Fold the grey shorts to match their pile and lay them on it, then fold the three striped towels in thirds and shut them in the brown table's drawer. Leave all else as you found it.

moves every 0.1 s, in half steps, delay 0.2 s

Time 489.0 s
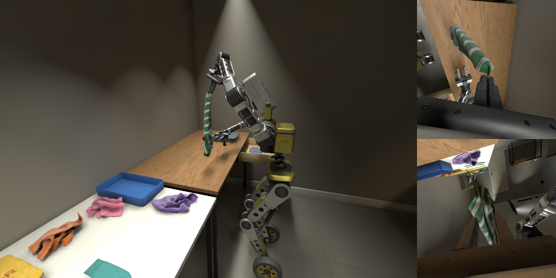C518 R512605569467490406594499467033e590594658 L502515539463588531430452552003e534518473

R487500485e482514488
R496500495
R500498500500500500500
hold
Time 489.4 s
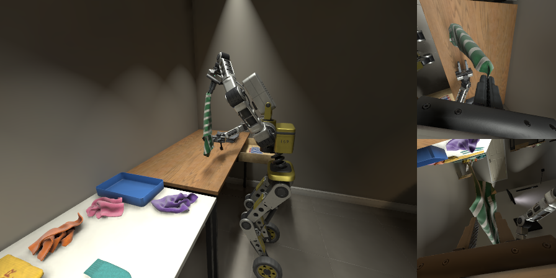C518 R509605565467482407594500466033e586599655 L502515539463588531430452552003e534518473

hold
hold
hold
hold
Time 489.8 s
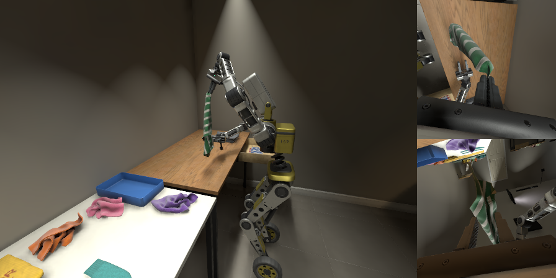C518 R509605565467482407594500466033e586599655 L502515539463588531430452552003e534518473

hold
hold
R502490493500500500493
R504478484
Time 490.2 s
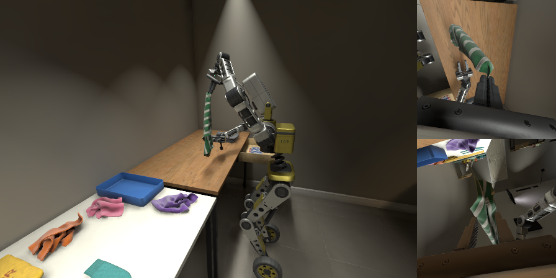C518 R509605565467482407594500466033e586599655 L502515539463588531430452552003e534518473

R504462478498500501500 L500500500
R505452472
R506450469498500501500
R508450469498500501500
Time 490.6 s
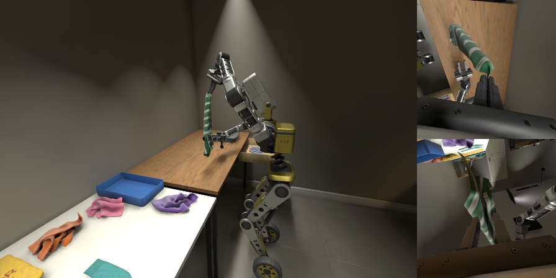C518 R509599561467481407594500466026e585598655 L502515539463588531430452552003e534518473

R508448469498500501500
R506450469498500501500
R506460476498500501500
R503472482
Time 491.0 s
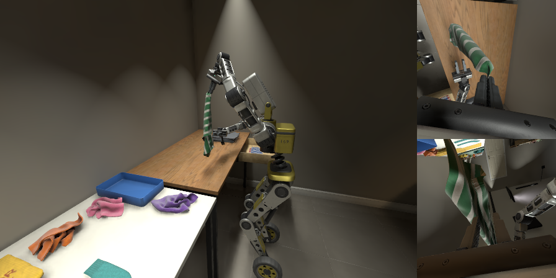C518 R511587554467480408594500466026e582595654 L502515539463588531430452552003e534518473

R502486491498500501500
hold
hold
hold
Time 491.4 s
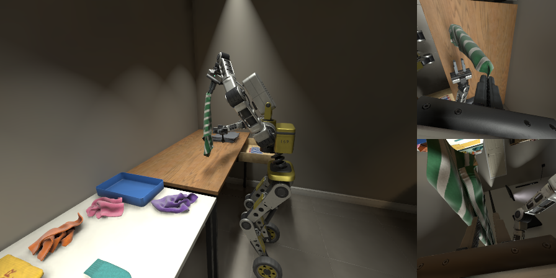C518 R511582551467479408594500466026e580594653 L502515539463588531430452552003e534518473

R500500500
hold
hold
hold
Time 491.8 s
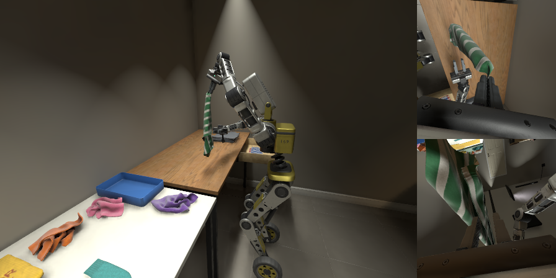C518 R511582551467479408594500466026e580594653 L502515539463588531430452552003e534518473

hold
R497496490500500500496
R493492481498500501500
R488488472497500503500
R486488464495500504500
R485488461494500502500e463510471
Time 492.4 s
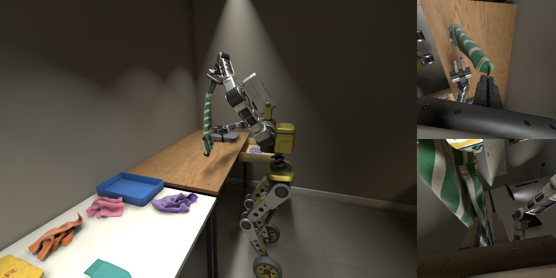C518 R510581548467478408594500466022e578595652 L502515539463588531430452552003e534518473

R482486459496500501500e463506471
R484488459e465506470
R487490460
R487490460
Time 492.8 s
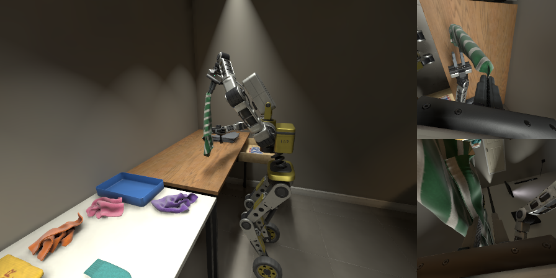C518 R507578540468474409594500467022e570597647 L502515539463588531430452552003e534518473

R487490460
R488492466
R491496475
R497498488
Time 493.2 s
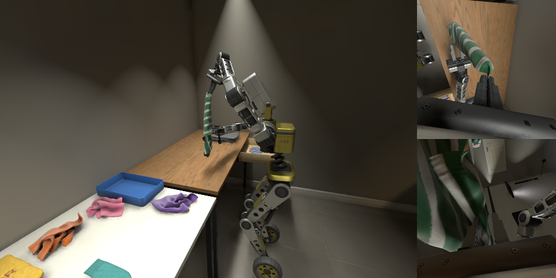C518 R504576531468474409594500467022e563598640 L502515539463588531430452552003e534518473

hold
hold
hold
hold
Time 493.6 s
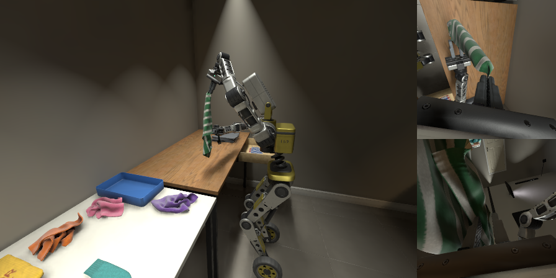C518 R503576529468474409594500467022e561599638 L502515539463588531430452552003e534518473

hold
hold
hold
hold
